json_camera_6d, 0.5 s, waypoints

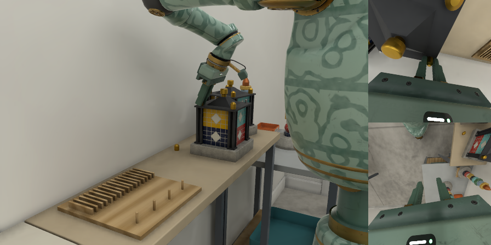R 500 -287 1149, -1 97 26, -94 -9 32, 34. L 55 -69 1087, -35 84 43, -50 22 -84, 16. Base. Camera 379, 0 -97 -25
{"right": {"position": [0.500, -0.287, 1.149], "rotation": [-0.335, 0.240, -0.911, -0.942, -0.095, 0.322], "gripper": 0.034}, "left": {"position": [0.055, -0.069, 1.087], "rotation": [0.792, 0.505, -0.344, -0.502, 0.219, -0.836], "gripper": 0.016}, "base": [0.000, 0.000, 0.000]}

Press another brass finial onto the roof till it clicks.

{"right": {"position": [0.500, -0.288, 1.148], "rotation": [-0.335, 0.236, -0.912, -0.942, -0.089, 0.323], "gripper": 0.034}, "left": {"position": [0.054, -0.069, 1.086], "rotation": [0.788, 0.504, -0.354, -0.510, 0.212, -0.834], "gripper": 0.034}, "base": [0.000, 0.000, -0.001]}
